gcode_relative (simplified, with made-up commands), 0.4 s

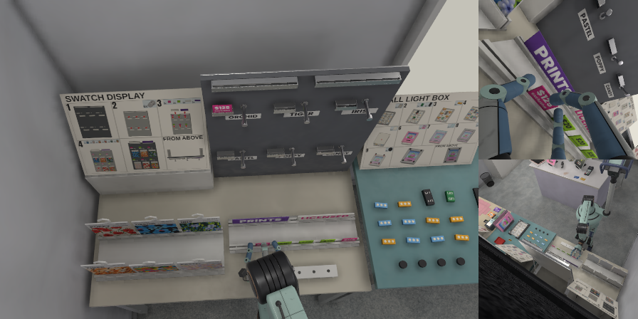R 513 99 56, 98 0 -17, 9 -86 49, 50, tips 0 -49 147, -6 -3 134, -38 22 147. Base. Camera 207 200 1425, 41 -2 -91, -5 -100 0

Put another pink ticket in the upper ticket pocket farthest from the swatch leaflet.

G91 G1 X-0.1 Y-0.6 Z-0.1 A0.0 B0.0 C0.0 S36.7
M100 (thumb) 0.0 11.9 -0.2
M100 (middle) 7.5 -5.0 0.0
